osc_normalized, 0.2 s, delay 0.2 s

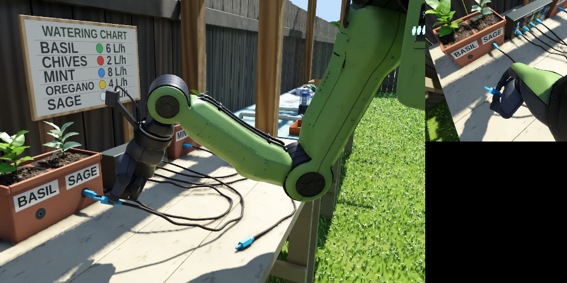R 516 -233 99, 43 43 -80, 10 -90 -43, 1, tips 18 36 105, 19 58 107, 6 45 63, -10 43 55. Base. Camera 403 329 370, -12 -96 -26, -99 12 0

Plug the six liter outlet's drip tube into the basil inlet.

[0.121, -0.067, -0.054, 0.062, 0.064, -0.212, 1.00, 0.000, 0.000, 0.000, 0.000, 0.000, 0.000, 0.000, 0.000, 0.000, 0.000, 0.000, 0.000, 0.000, 0.000, 0.000]
